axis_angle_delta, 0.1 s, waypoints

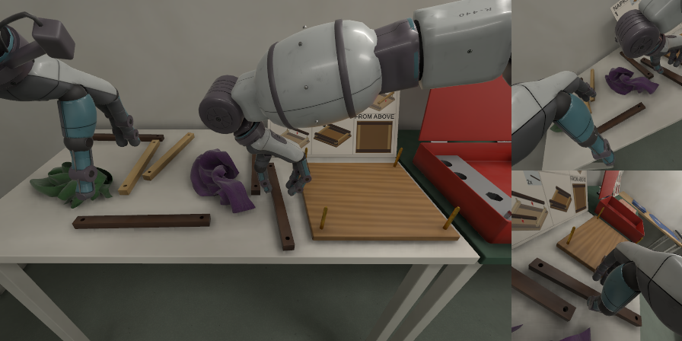R 745 -59 48, 1 -1 -100, 9 -100 1, 36, tips 22 30 153, 30 86 155, 6 87 155. L 598 233 221, 0 0 -100, -100 0 0, 119, tips 22 14 152, 30 -130 154, 6 -130 154. Base. Head 0 35. Camera 269 0 433, 81 0 -58, 0 -100 0

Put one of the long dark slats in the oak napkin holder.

right position: -0.5 0.4 -1.8; rotation: -0.41 0.60 0.69 1.3; gripper: 3.7; thumb: 0.0 0.0 0.0; index: 0.0 0.0 0.0; middle: 0.0 0.0 0.0
left position: 0.0 0.0 0.0
base: 0.0 0.0 0.0
head: 1.0 0.0
